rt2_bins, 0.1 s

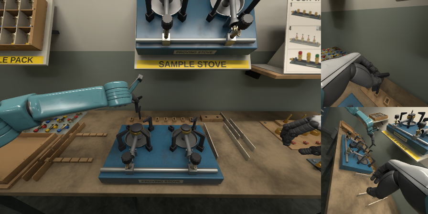R 408 -385 181, 17 19 -97, 65 72 26, 22, tips 15 28 124, 21 65 125, 4 66 126. L 684 125 175, 60 -41 -68, -57 -82 -1, 4, tips 15 -37 125, 22 -54 126, 4 -56 125. Base. Head 0 33. Camera 212 0 438, 84 0 -54, 0 -100 0

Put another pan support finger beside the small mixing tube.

0 128 128 128 128 128 128 194 128 128 128 128 128 128 128 128 128 123 120 131 128 127 108 255 128 128 128 128 128 128 128 128 128 128 128 128 128 128
